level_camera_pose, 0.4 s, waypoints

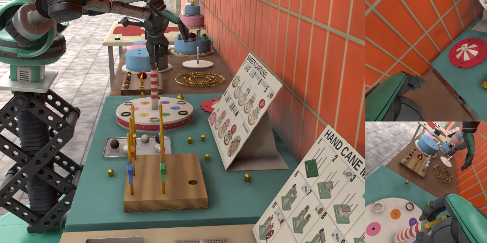R -111 391 1584, -2 100 0, 7 0 100, 17, tips 16 30 124, 24 62 125, 7 62 125, -10 43 56, -22 42 51. L -46 364 1944, -1 100 1, -100 -1 9, 96, tips 15 12 123, 21 -106 124, 4 -106 125, -13 -107 122, -28 -104 102. Base. Camera 573, 0 37 93, 100 1 0
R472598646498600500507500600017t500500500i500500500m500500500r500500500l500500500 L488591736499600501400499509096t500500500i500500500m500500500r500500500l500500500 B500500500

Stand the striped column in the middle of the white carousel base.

R472600646499600500507500600003t502519494i499491497m499491496r500499500
